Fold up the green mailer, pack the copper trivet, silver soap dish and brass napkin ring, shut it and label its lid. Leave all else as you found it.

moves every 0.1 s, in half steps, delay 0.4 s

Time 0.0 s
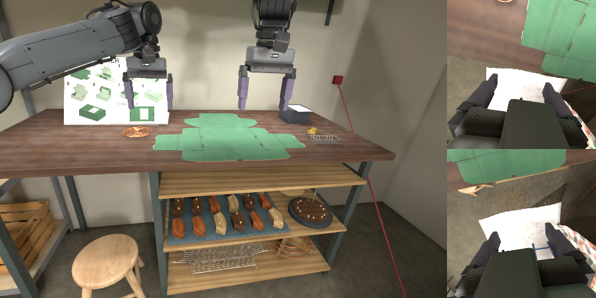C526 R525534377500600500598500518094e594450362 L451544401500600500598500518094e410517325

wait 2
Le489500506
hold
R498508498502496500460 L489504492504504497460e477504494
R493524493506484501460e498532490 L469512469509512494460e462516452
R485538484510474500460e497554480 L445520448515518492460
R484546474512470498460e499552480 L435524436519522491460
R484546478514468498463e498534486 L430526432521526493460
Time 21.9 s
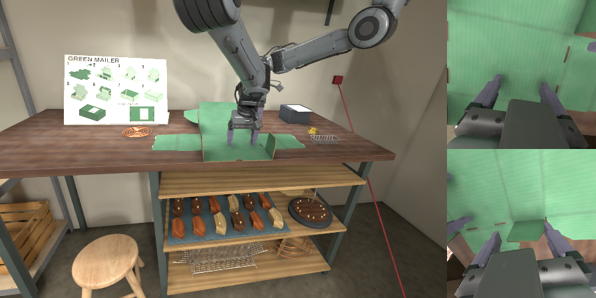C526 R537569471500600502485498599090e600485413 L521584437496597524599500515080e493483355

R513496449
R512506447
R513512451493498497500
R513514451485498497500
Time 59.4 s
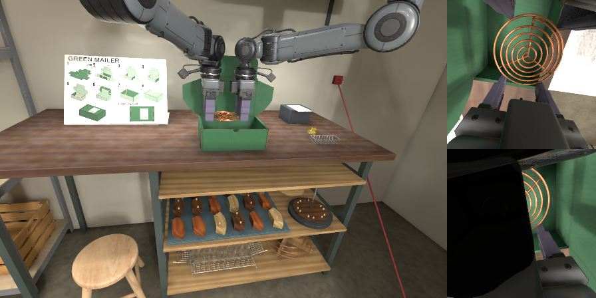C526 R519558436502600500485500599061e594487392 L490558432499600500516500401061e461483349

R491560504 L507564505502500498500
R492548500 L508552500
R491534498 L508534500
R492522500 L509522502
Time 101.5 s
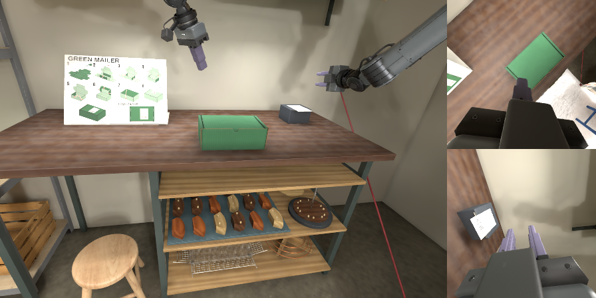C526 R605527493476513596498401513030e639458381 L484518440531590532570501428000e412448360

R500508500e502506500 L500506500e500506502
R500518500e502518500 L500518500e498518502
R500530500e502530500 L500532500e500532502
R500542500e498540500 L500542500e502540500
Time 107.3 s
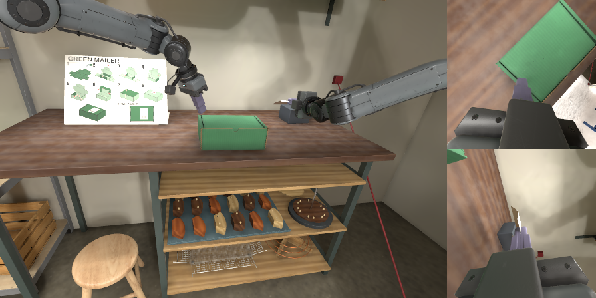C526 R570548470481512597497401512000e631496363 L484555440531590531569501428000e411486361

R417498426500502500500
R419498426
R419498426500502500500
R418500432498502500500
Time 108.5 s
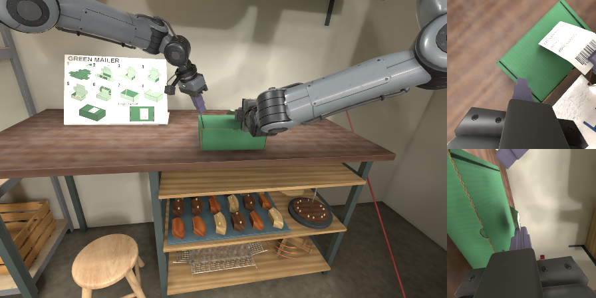C526 R518551434485514598498401513000e588499347 L484555440531590531569501428000e411486361

R500504500500502500500 L507500505498502500500
R500520498 L541498521496506503500
R500534498 L577496542493510507500
R502532502 L598494554494514509500
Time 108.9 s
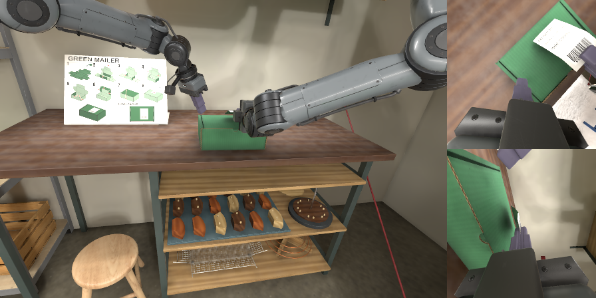C526 R518552436484514598498401514000e588499348 L484555440531590531569501428000e411486361

R502524502 L598496554494516509500
R498520498 L592514545492514510500
R500516498 L586532536491512508500
R500508500 L561536523495510505500
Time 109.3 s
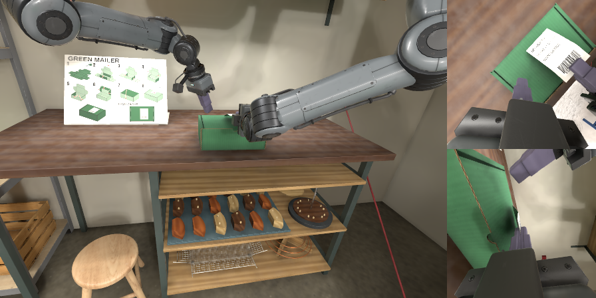C526 R517556435485514598498401514000e585500348 L492555445530591527566500425000e419493370

L531530510496506503500
L507524503498502502500
R500500498498500500513 L500518500
hold
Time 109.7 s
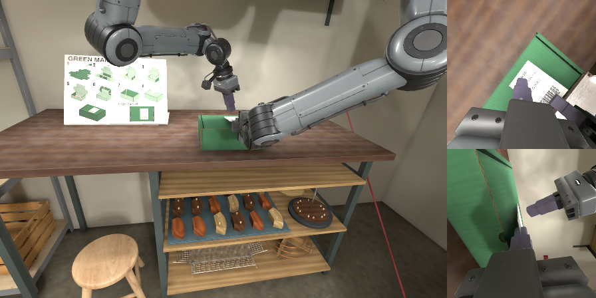C526 R518560435485514598498401513000e583500350 L513558455527595519558500418000e439501392

hold
L500506498
hold
hold
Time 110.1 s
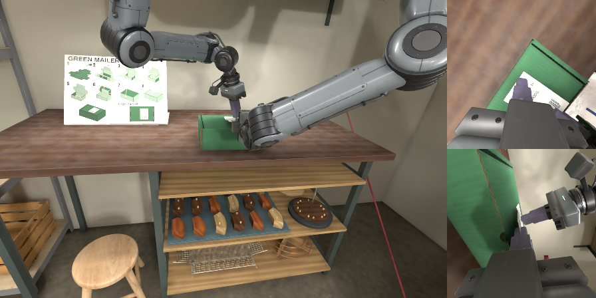C526 R517560435485514598498401514000e583500350 L517563457526595517555500417000e443502394

hold
R501498496
R502494489
R504492479
R505494473
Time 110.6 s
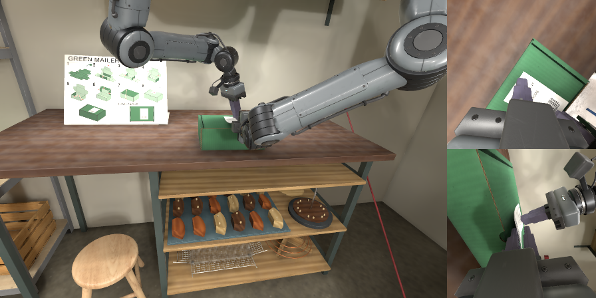C526 R517560435485514598498401514013e583500350 L517563457526595517556500417000e443502394

R505496471
R504496469
R505496471
R510496468502500500537 L499504496500500500534
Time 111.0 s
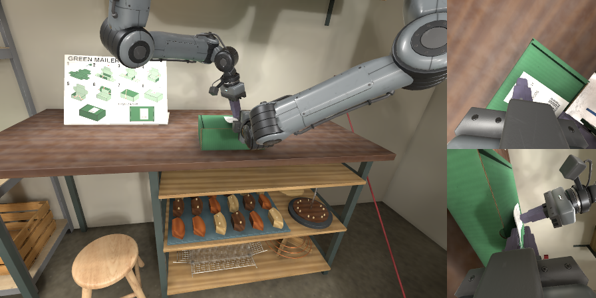C526 R518559432485515598498401515013e584499348 L517563457526595517556500417000e443502394

R529486448 L499488486
R551476429 L501472471
R578468440 L502476459
R594464470 L501490451
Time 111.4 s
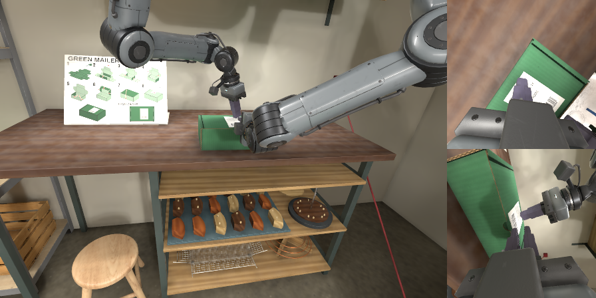C526 R519558426485514598498401514013e585497344 L517563457525595517555500417000e443502394

R595464488 L500498447
R582470490 L501500451
R548482495 L508512466
L515524483
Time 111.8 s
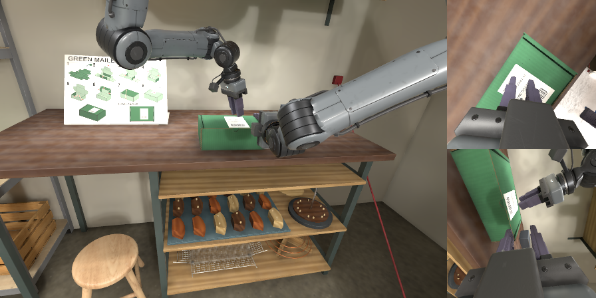C526 R532553413485514598498401514043e596492336 L517559450525595517555500417030e442503391

L511524496
L504520499
L500512500
hold
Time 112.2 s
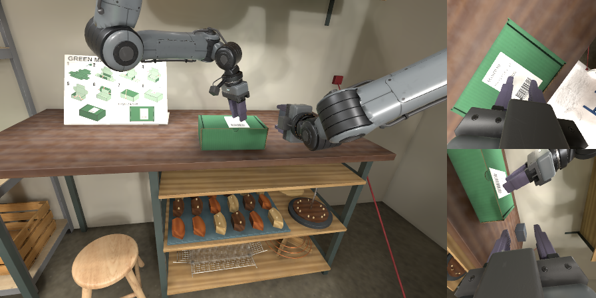C526 R547547411485514598498401514050e613486334 L519561441526595517555500417034e439503384

hold
L484464493503494495500
L464426484506490491526
L434432472508490488500
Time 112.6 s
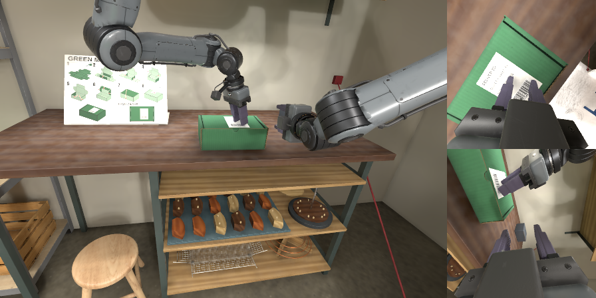C526 R546548412485514598498401514050e612486333 L520564441525595517556500417034e439503383

L414460464506490489500
L402478458506488491500
L400486458508488490500
L400488458510490490500
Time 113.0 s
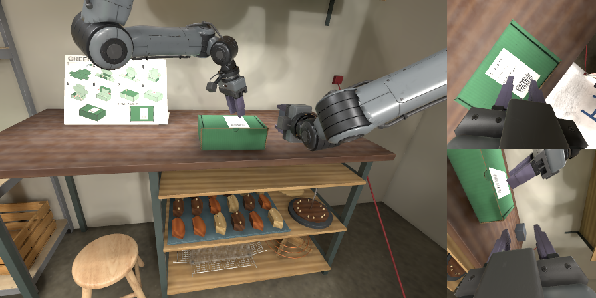C526 R546547412485514598498401514050e612486334 L514554438529593522559500420034e435502380

R500500500 L405488461510490490500
L436492476507494493500
L470496492
L494498499502498498500
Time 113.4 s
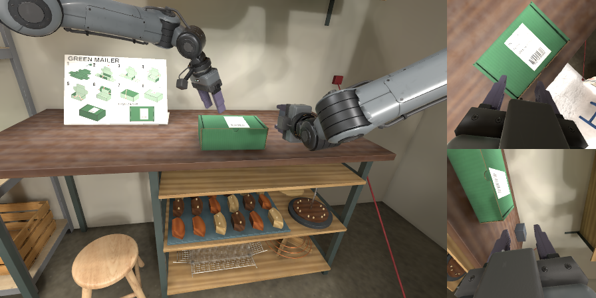C526 R546547412485514598498401514050e612486334 L490549428534589530567500426060e407481356

hold
hold
hold
hold
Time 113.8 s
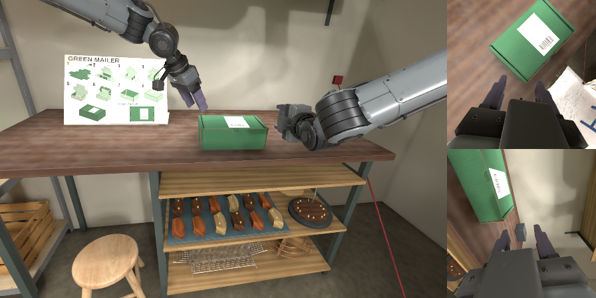C526 R546547412485514598498401514050e612486334 L481547425536587534569500427060e400469351

hold
hold
hold
hold
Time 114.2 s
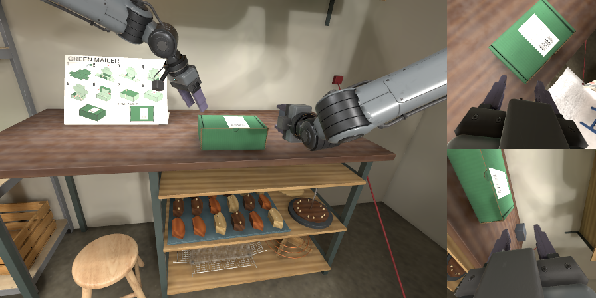C526 R546547412485514598498401514050e612486334 L481547424536586535569500428060e399468351

hold
hold
hold
hold
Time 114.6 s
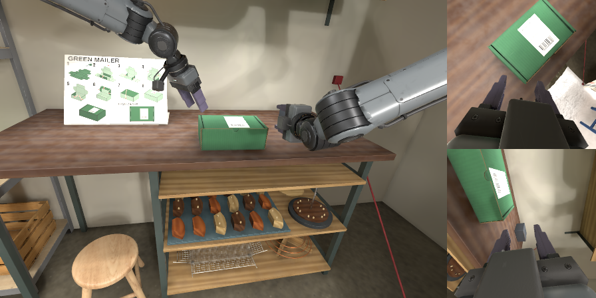C526 R546547412485514598498401514050e612486334 L481547424536587534569500428060e399468351

hold
hold
hold
hold
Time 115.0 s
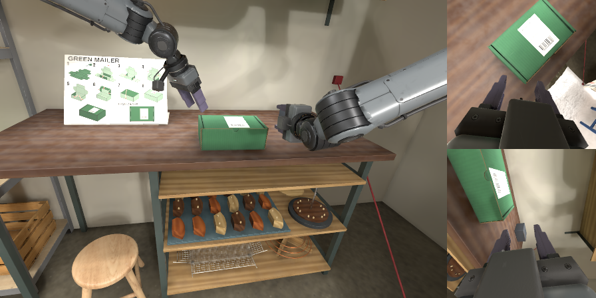C526 R546547412485514598498401514050e612486334 L481547424536587534569500428060e399468351

done
